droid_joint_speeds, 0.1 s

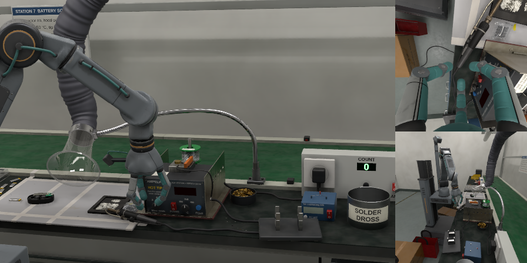R joints 60 24 108 -3 54 -61, 321 -382 75, 14 4 -99, 93 -36 12, 37, tips 0 -27 146, 23 13 146, -23 13 146. Torso joints 353. Camera -1143 -949 706, 92 27 -28, 26 -96 -5

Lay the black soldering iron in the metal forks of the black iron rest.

[-0.02, 0.02, 0.00, 0.01, -0.03, 0.02, 0.73, 0.000, 0.000, 0.000, 0.000, 0.000, 0.000, 0.000, 0.000, 0.000, 0.000]
